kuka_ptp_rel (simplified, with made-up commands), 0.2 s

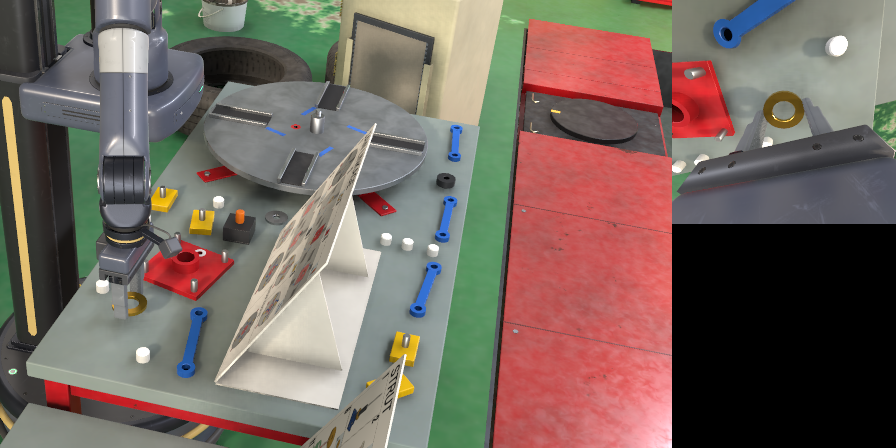R joints 70 65 69 0 45 -69, 248 -506 40, 0 0 -100, -1 -100 0, 54. Torso joints 584. Base. Camera 710 -1619 1011, -11 82 -56, 98 19 9

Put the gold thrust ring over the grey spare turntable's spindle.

PTP_REL {A1 0.03, A2 -1.40, A3 0.22, A4 0.00, A5 1.18, A6 -0.03}
GRIP(43.8)
